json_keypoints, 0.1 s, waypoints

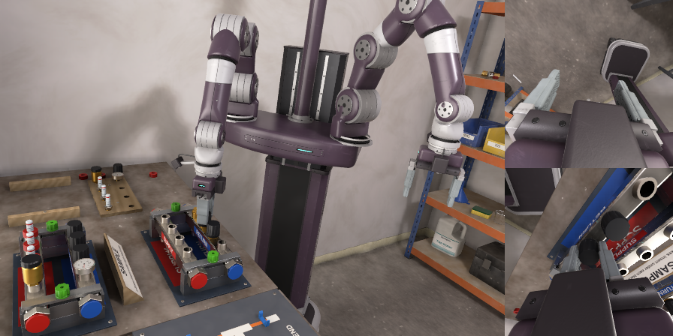R 418 -113 101, 0 0 -100, 98 17 0, 34. L 242 418 226, 0 0 -100, 0 -100 0, 94. Base. Camera 1235 276 600, -88 -29 -36, -35 93 10
{"right": {"points": [418.2, -113.5, 221.1, 391.9, -118.1, 101.0, 445.1, -108.8, 101.1]}, "left": {"points": [241.9, 418.0, 346.0, 241.9, 360.6, 226.2, 241.9, 474.6, 225.8]}, "base": [0.0, 0.0, 0.000]}

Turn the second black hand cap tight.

{"right": {"points": [417.9, -114.2, 221.5, 394.0, -105.9, 101.5, 442.1, -123.0, 101.6]}, "left": {"points": [241.9, 417.1, 346.2, 241.8, 360.2, 226.2, 241.8, 474.2, 226.2]}, "base": [-0.3, 0.5, 0.001]}
